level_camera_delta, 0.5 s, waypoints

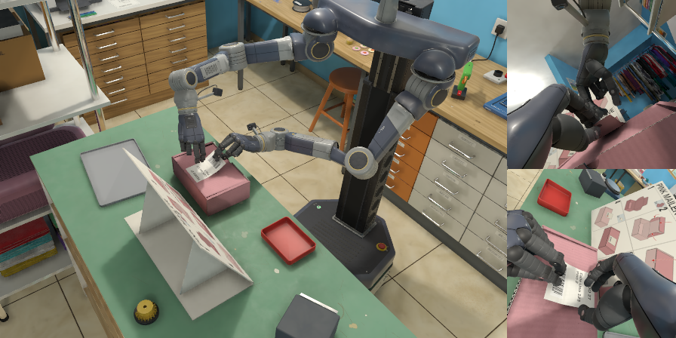R -153 943 1113, 0 100 0, 26 0 -97, 28, tips 15 25 124, 24 69 125, 6 68 125, -10 40 66, -22 39 60. L -90 964 1125, -75 43 -51, 36 90 24, 0, tips 15 -41 124, 23 -51 125, 7 -51 125, -10 -42 56, -22 -42 51. Base. Camera 1068, 2 67 74, 100 -3 0

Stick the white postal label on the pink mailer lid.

R525533481500498500501t500500500i500500499m500500500r500500500l500500499 L499509501507500490500t501486495i498508497m499508496r500500500l500500500 B500500500
